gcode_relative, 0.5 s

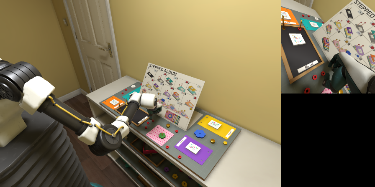R 448 -478 857, 0 0 -100, 100 0 0, 10, tips 17 29 107, 17 65 108, 6 44 74, -10 40 66, -21 39 60. Base. Camera -313 -684 1558, 78 28 -56, 28 -96 -8

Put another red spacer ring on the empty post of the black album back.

G91 G1 X-1.3 Y-3.1 Z-1.1 A0.0 B0.0 C0.0 S10.2
